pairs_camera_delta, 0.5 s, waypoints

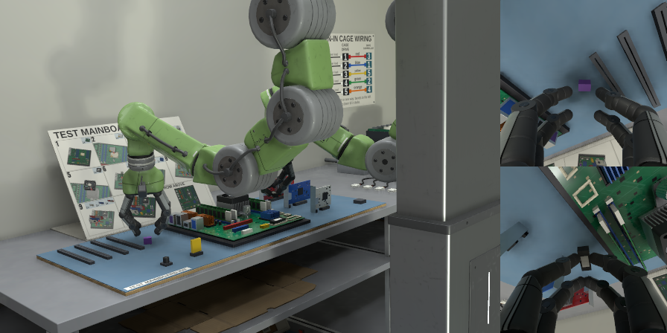R 63 55 1595, -2 85 53, -99 7 -14, 11, tips 18 -12 146, 18 15 147, -18 7 146, -18 -4 146. L -239 139 1385, 2 93 36, -99 7 -11, 30, tips 18 23 146, 18 -23 146, -18 -23 147, -18 23 147. Base. Camera 1258, -4 -99 -16

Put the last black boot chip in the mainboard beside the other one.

R: position x=+15 y=+9 z=-55 rotation rx=-2.1 ry=-48.5 rz=-8.1 grip=-11 thumb thumb_x=+0 thumb_y=+9 thumb_z=-3 index index_x=+0 index_y=-14 index_z=-6 middle middle_x=+0 middle_y=-13 middle_z=-6 ring ring_x=+0 ring_y=+13 ring_z=-6 | L: position x=+0 y=+0 z=+0 grip=+1 thumb thumb_x=+0 thumb_y=+0 thumb_z=+1 index index_x=+0 index_y=+0 index_z=+0 middle middle_x=+0 middle_y=+0 middle_z=+0 ring ring_x=+0 ring_y=+0 ring_z=+0 | base forward=+0 left=+0 turn_left=+0.0
